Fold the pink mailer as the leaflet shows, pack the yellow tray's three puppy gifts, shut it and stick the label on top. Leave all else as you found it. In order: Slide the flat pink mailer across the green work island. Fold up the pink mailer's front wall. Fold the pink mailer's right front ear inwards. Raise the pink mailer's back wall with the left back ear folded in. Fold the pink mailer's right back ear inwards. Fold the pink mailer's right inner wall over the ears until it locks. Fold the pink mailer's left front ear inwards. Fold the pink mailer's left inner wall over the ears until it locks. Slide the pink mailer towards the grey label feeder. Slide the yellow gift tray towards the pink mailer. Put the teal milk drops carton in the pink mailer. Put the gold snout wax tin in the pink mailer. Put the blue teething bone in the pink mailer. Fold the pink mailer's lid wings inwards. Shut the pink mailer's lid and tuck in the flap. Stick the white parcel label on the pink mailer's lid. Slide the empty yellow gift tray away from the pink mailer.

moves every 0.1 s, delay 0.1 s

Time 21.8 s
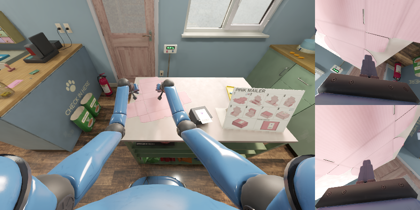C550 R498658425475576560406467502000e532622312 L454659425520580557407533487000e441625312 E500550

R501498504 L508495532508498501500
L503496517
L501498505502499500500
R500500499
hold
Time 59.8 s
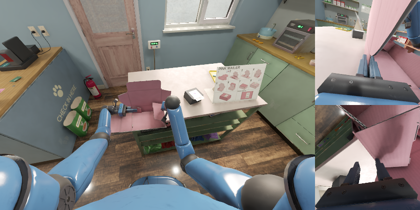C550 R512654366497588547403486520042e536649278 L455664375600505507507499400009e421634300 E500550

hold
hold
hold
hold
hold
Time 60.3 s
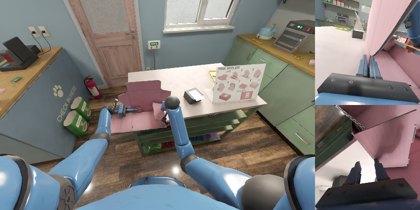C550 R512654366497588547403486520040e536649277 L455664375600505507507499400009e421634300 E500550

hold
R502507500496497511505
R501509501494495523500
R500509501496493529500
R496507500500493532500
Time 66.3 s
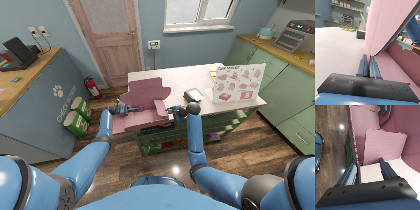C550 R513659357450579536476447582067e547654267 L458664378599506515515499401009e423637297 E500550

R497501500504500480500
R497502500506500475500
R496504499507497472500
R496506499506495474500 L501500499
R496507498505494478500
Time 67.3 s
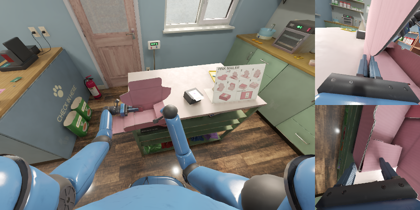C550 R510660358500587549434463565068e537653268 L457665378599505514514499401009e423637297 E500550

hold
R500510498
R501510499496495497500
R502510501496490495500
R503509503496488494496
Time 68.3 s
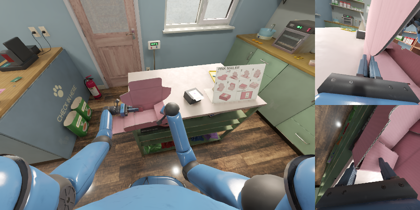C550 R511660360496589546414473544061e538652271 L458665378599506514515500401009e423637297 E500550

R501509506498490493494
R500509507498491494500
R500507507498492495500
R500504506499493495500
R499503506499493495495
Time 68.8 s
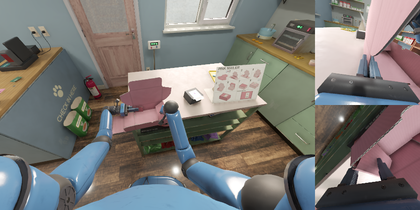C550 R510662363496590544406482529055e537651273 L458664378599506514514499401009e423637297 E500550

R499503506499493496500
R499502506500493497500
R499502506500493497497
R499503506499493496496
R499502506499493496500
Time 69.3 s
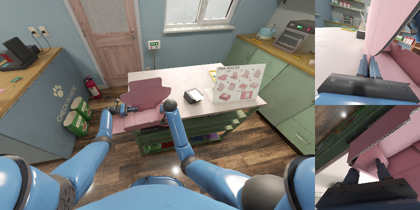C550 R509663366496590543402488516047e536650276 L458664378599506515515499401009e423637297 E500550

R499502506500493497500
R499502506500493497500
R499502505500493497500
R499502505500493497500
R498502505500493497500
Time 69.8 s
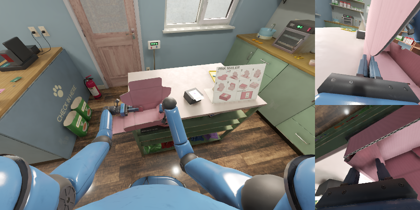C550 R508663368495591542400493504047e535649278 L458665378599505515515499401009e423637297 E500550

R498502506501493497497
R498503506501492497509
R498503505500493498500
R499502503500496499500
R500501501
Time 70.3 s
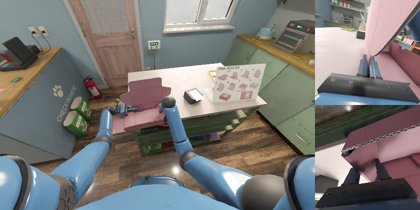C550 R507664371494591542401498490046e535648280 L458665378599505515515499401009e423637297 E500550

hold
hold
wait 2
R499506507500493498500
R499512513500486497460
R503517511501490495460
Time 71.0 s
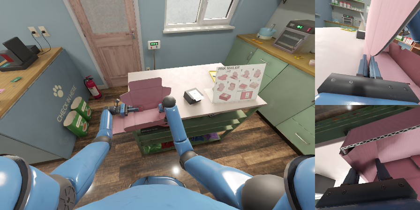C550 R507666373492591541402500483046e535648280 L458665378599505514515499401009e423637297 E500550

R506518505502497494460
R507512502502499494463
R510508502501500495500
R510507502500501494500
R509506502
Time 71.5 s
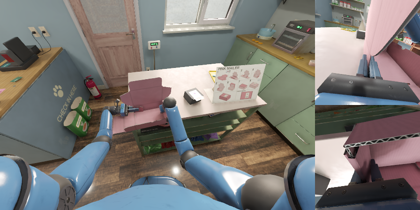C550 R509670376494590542403504476016e536648281 L458665378599506515515499401009e423637297 E500550

hold
R505506501500501496496
R504510501
R504513501
R505517501
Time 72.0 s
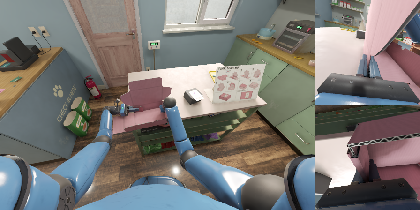C550 R510670376495591542403506476014e536648281 L458665378599506515515499401009e423637297 E500550

R505520501
R504520501
R504519501
R504519500
hold
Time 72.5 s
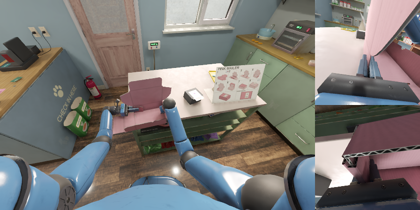C550 R510673377496590543403507476016e536648281 L458665378599506515515499401009e423638298 E500550

hold
hold
hold
L501501502500500500500
hold
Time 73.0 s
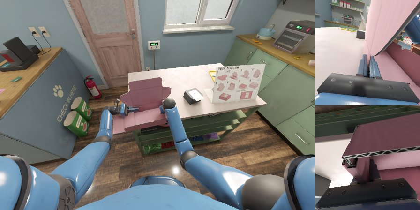C550 R510673376496591542403507476016e536648281 L458665378599506515515499401009e424638298 E500550

hold
hold
L501502502500500500500
hold
hold
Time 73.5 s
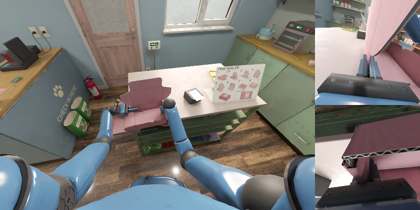C550 R510673377496591542403507476016e536648281 L458665379599506516516500401009e424638297 E500550

hold
R502508500499500502490 L501502502500501500517
R501501500498499506500 L498501502
R502499500499499505500 L484498499500502500500
R501499501501499502493 L468494494501503501485
R500499500502499500493 L458492490504502503500
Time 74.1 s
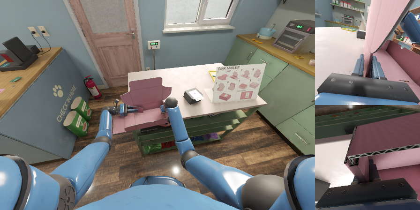C550 R510673375490591539403500476013e537648280 L453664377599506514514500401026e420636297 E500550

R499499499501499500493 L457493486509502506500
L469496480520503513500
L484498476530505521500
L491499473536506526500
L490498471539507528500
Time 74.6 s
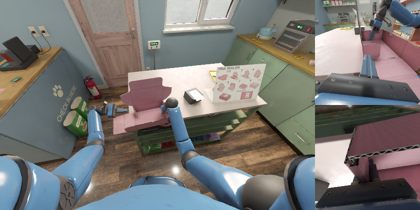C550 R510673375490591540403500475013e537648280 L437662367596526514503537407000e418643286 E500550

R501499498501502499500 L489497471540507528500
R500500495501503499500 L488496472541507528500
R499500493500504500500 L487496473541507528500
R500500492500504500500 L487495473540507528500
R500500495501503500500 L492496472533506523500
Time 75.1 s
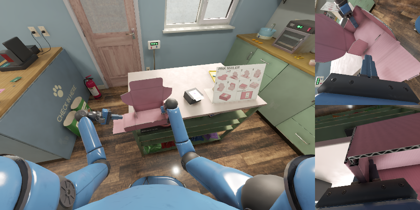C550 R510673373492591541402500480013e537649278 L430660352575555536460582459000e427654264 E500550

R500500498 L497498471523504516500
L501501468514503510500
L504504465507502505500
L509506464
L512507465
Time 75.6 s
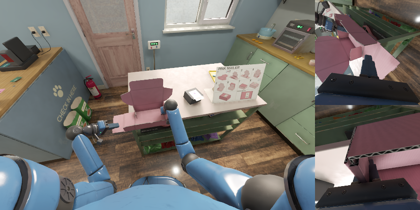C550 R510673372493591541402500482013e537649277 L429661334565557550439579488000e439657245 E500550

L521507477500500500500
L531508495
L527506515
L513503530
L507501538499501499500
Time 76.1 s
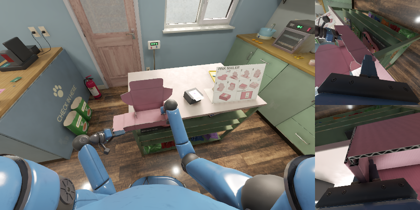C550 R510672372493591541402500482013e537649278 L441664331565557550439579489000e443657239 E500550

L510500540498502499500
L520500536497504500500
L529500528496505500500
L536499517496506499500
L539499505496506499500
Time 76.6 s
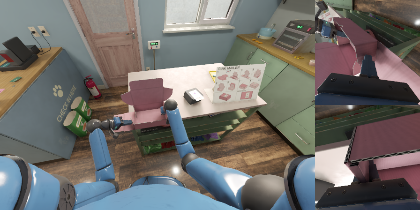C550 R510673372493591541401500483013e537649277 L452664348568559542439578488000e437656253 E500550

L536499494497505499500
L530499486498502499500
L519500488
L507500494
L501500499500501500500
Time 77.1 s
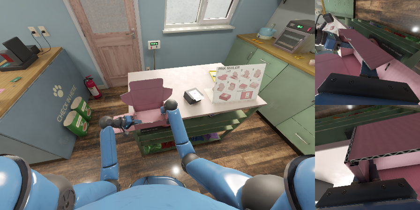C550 R510673372492591541402500480013e537649277 L467664345571560536439579488000e439657250 E500550

L500500500
hold
hold
hold
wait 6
L488490494
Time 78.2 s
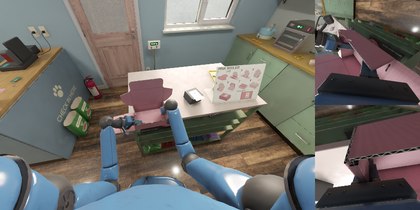C550 R510673372492591541402500480013e537649277 L467664345571560536439579489000e439657251 E500550

L475480488
L465473484
L461473482501499500540
L456484484502497500540
L453499487504495500540
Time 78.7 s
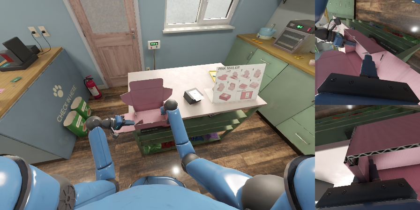C550 R510673372492591541402500481013e537649278 L451653338571560537439579489000e437657251 E500550

L449510490505493499540
L448517491506492499540
L448521493506491500534
L449525494506491501500
L453531496505492501500
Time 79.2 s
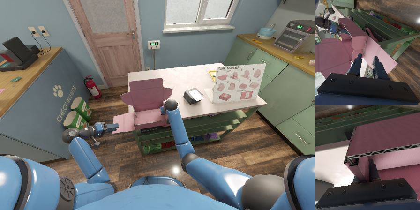C550 R510673372492591541402500481013e537649278 L423660333565554553442581489045e436657248 E500550

L459536498504494500500
L466541500503495500500
L473543501503496501500
L486539502
L498531501
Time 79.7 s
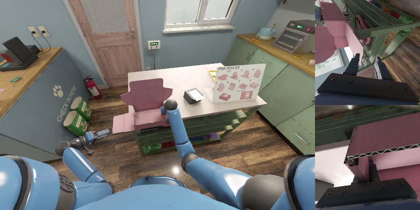C550 R510673372492591541402500481013e537649277 L404680332560550562443582490045e433657248 E500550

L503518500
hold
hold
hold
L514499504
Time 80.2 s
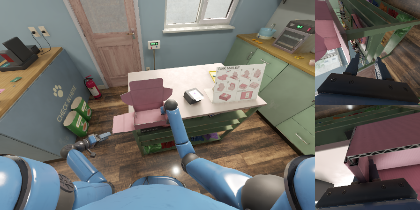C550 R510673372492591541402500482013e537649278 L405687332560550562443581489045e434657248 E500550

L527496508
L527483506500499500500
L521469504
L518463505
R499500500500500500500 L517463508501500500500
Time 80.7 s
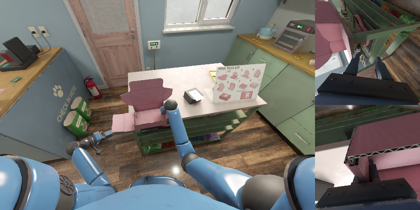C550 R510673372493591541402501482013e537649278 L416677335559551563442581488045e439657244 E500550

L523469515501499500500
L529476521
L536482524501500499500
L535484524
L534486521501499500500
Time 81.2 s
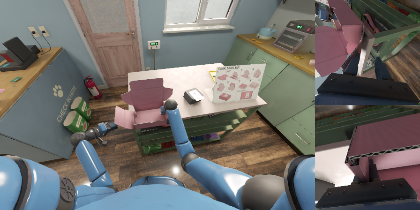C550 R510673372493591541402501482013e537649278 L430663344558550564443581489045e440657244 E500550

L534486520
L534487520500499501500
L532487520
L527489518500500503500
L522493516499500507500
